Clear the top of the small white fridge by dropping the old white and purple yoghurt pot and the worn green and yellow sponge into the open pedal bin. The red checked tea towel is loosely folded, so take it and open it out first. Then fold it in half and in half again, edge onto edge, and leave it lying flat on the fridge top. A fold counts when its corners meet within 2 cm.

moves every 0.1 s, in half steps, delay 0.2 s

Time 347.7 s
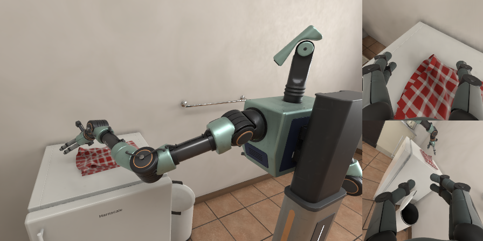C520 R586620482402512487482430569030t500476645i512523647m488523646e689624425 L375615467433559545552495585126t500580643i512430647m488433647e475589391

hold
L508506519506496494500
L514514538510492490500
L515516544514492488500
L513516541514492488500
L508514532513490486500
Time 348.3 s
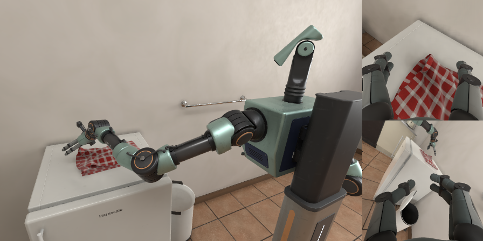C520 R586620482402512487483430569030t500476645i512523647m488523646e689624425 L377617472434560546549488586126t500580643i512430647m488430647e476593397

L505514522511490487500
L507516517510494493500
L508518511504498498500
L508518507
L506516506
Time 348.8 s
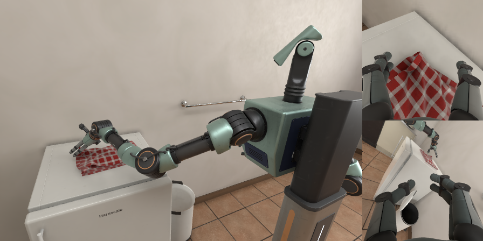C520 R586620482402512487482430569030t500476645i512523647m488523646e689624425 L378622479437562547541475588126t500580643i512430647m488430647e477597403

L504510503
hold
L504498498
hold
L504498498
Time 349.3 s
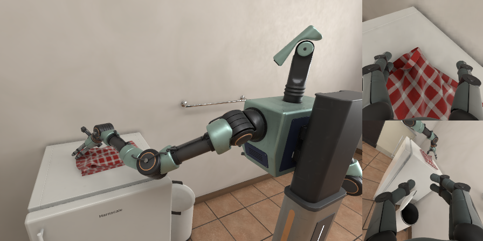C520 R586620482402512487482430569030t500476645i512523647m488523646e689624425 L379625481437562547541475588126t500580643i512430647m488430647e478598404

L502504499
L503512501
L503512501
L504508498
L504502498
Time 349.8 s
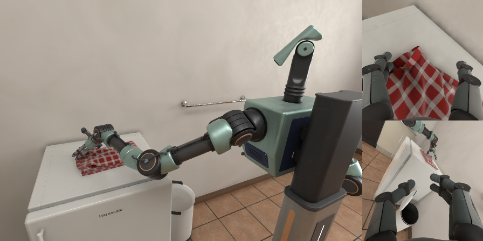C520 R586620482402512487482430569030t500476645i512523647m488523646e689624425 L379627481437562547541475588126t500580643i512430647m488430647e478599405

hold
L501496502
L500496504
L498496510
L498498513
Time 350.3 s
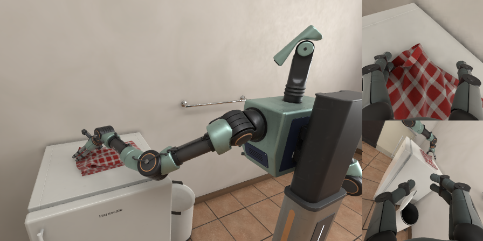C520 R586620482402512487483430569030t500476645i512523647m488523646e689624425 L379628481437562547541475588126t500580643i512430647m488429647e479599405

L498496517
L496496518
L498496513
hold
hold
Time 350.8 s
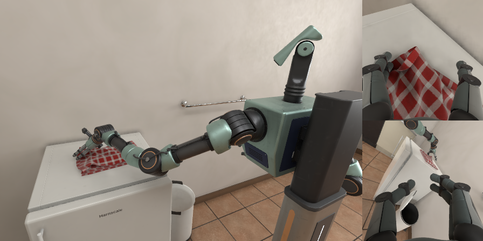C520 R586620482402512487483430569030t500476645i512523647m488523646e689624425 L377628485437562547541475588126t500580643i512430647m488429647e479599411

hold
L502500499
L502502499
L502502499
hold
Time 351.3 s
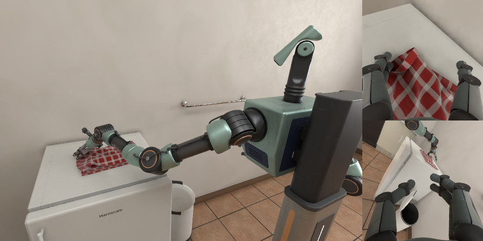C520 R586620482402512487483430569030t500476645i512523647m488523646e689624425 L377629485437562547541475588126t500580643i512430647m488429647e479599412

L500502500
L499502503
L498502505
L497502511
L494500514m500501501
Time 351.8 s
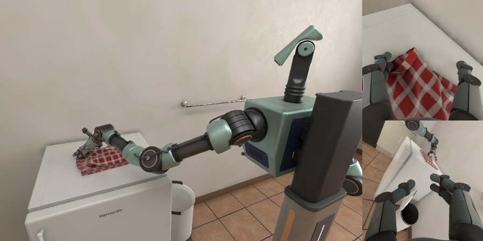C520 R586620482402512487483430569030t500476645i512523647m488523646e689624425 L377629486437562547541476588126t500580643i512430647m488429646e479599413

L494500514m500503502
L498500510m500504502
Lm500506502
Lm500507502
Lm500507501
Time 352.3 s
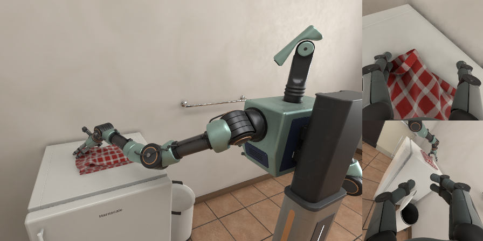C520 R586620482402512487483430569030t500476645i512523647m488523646e689624425 L376629488437562547541476588126t500580643i512430647m488430647e479598417

hold
Lm500502499
Lm500497499
L502494499m500493498
L500478496m500490498
L501462493m500491498
L507454492499498503500m500499500
L513460491497496504500m500504501
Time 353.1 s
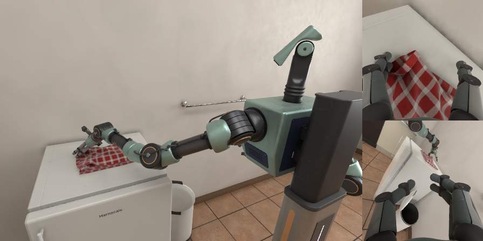C520 R586620482402512487482430569030t500476645i512523647m488523646e689624425 L375625488437562547541475588126t500579643i512430647m488425645e478597416

L519464492497494504500
L522472495496494502500m500503501
L526480497498496501500
L531490504500496500500
L536494508500496500500
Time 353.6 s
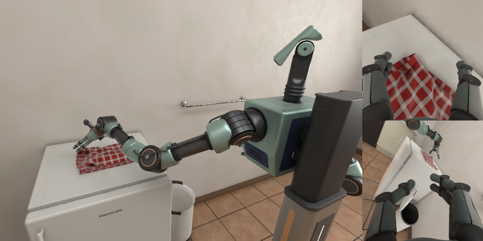C520 R586620482402512487482430569030t500476645i512523647m488523646e689624425 L380618486434562543538478590126t500580643i512430647m488429646e478598411

L535494511500496500500
hold
hold
L502498499
hold
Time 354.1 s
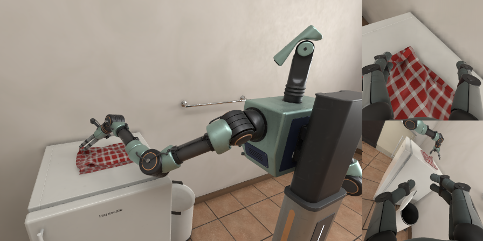C520 R586620482402512487483430569030t500476645i512523647m488523646e689624425 L385617488433562541535478591126t500580643i512430647m488429647e479600409

L505504502
L509518509
L510528515
L506528515
L501518515
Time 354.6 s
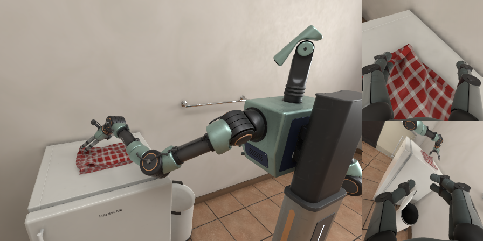C520 R586620482402512487483430569030t500476645i512523647m488523646e689624425 L386621490433562541536478591126t500580643i512430647m488429647e481602410

L498512513
L495504512
L490502510
L485498510
L480494513
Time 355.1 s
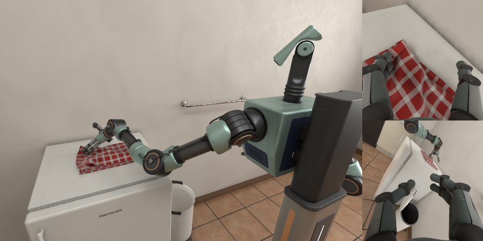C520 R586620482402512487482430569030t500476645i512523647m488523646e689624425 L385625493433562541536478591126t500580643i512430647m488429647e482603416

L477490512
L480488509
L486484503
L488480499
L492480498
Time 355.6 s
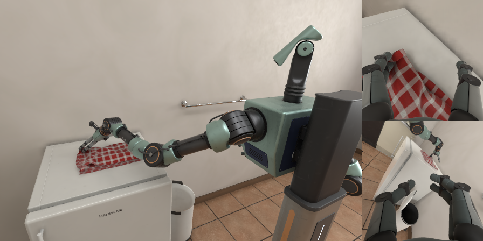C520 R586620482402512487483430569030t500476645i512523647m488523646e689624424 L379624496433562541536478591126t500580643i512430647m488429647e481599423

hold
hold
hold
L504502507497504504500
L503506514494508506500
L505506518492510506500
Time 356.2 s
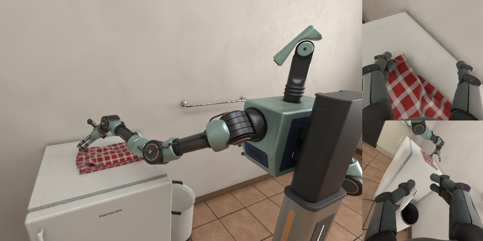C520 R586620482402512487482430569030t500476645i512523647m488523646e689624424 L378621496433562541536478591126t500580643i512430647m488429647e480597425

L503504514494508506500
L497500511
L490494507498502501500
L487490505
L486490503
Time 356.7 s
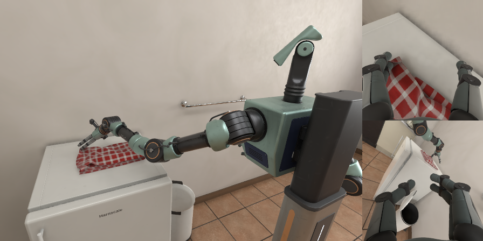C520 R586620482402512487482430569030t500476645i512523647m488523646e689624424 L377623500433561542542484589126t500580643i512430647m488429647e480595429

L486490499
L486490496
L486488494
L486488494
L493492495
